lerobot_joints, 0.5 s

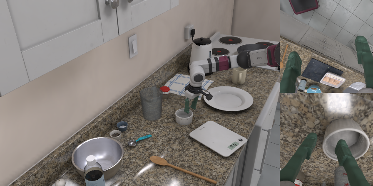R joints -2 63 76 -123 75 -132, 336 -524 973, 8 -15 -99, 87 50 0, 36. L joints 62 92 139 145 -115 81, 270 288 1355, 0 0 -100, 0 100 0, 100. Torso joints 925. Camera 798 645 1803, -15 -85 -50, -98 20 -6
{"right_j1.pos": -2.5, "right_j2.pos": 63.5, "right_j3.pos": 75.8, "right_j4.pos": -122.8, "right_j5.pos": 74.8, "right_j6.pos": -131.8, "right_grip.pos": 36, "left_j1.pos": 61.6, "left_j2.pos": 92.0, "left_j3.pos": 138.8, "left_j4.pos": 145.1, "left_j5.pos": -115.1, "left_j6.pos": 81.0, "left_grip.pos": 100, "t1.pos": 924.9}

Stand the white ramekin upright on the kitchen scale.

{"right_j1.pos": -0.9, "right_j2.pos": 59.4, "right_j3.pos": 70.4, "right_j4.pos": -126.2, "right_j5.pos": 72.1, "right_j6.pos": -135.4, "right_grip.pos": 36, "left_j1.pos": 61.7, "left_j2.pos": 91.9, "left_j3.pos": 138.8, "left_j4.pos": 145.1, "left_j5.pos": -115.2, "left_j6.pos": 81.2, "left_grip.pos": 100, "t1.pos": 924.9}
